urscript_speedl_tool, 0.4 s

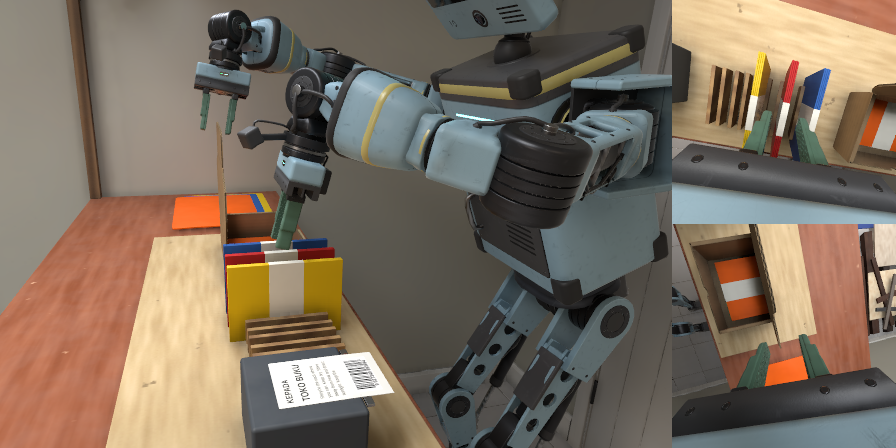R -252 119 1069, -12 95 -28, -95 -19 -26, 41. L -74 236 701, -25 97 -7, -26 0 97, 34. Base. Camera 385, 1 29 96, 100 -3 0

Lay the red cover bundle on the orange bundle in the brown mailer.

speedl(in_tool([0.000, 0.000, 0.000, 0.00, 0.00, 0.00]), a=5) # right
rq_move(161) # right
speedl(in_tool([-0.020, -0.001, 0.075, 0.00, 0.00, 0.00]), a=5) # left
rq_move(175) # left
set_base([0.000, 0.000, 0.000])
